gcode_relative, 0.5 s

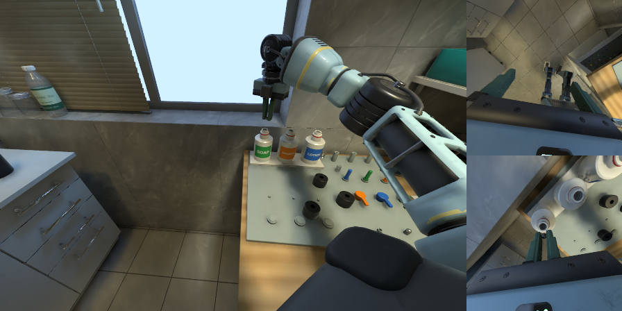R 619 -462 214, 0 1 -100, -93 -38 0, 10. L 363 236 350, 0 0 -100, 0 -100 0, 110. Base. Head -33 36. Camera 209 -47 456, 68 -44 -59, -54 -84 0

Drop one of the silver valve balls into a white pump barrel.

T1 G91 G1 X1.5 Y1.4 Z-13.4 A0.0 B0.0 C0.0 S7.8
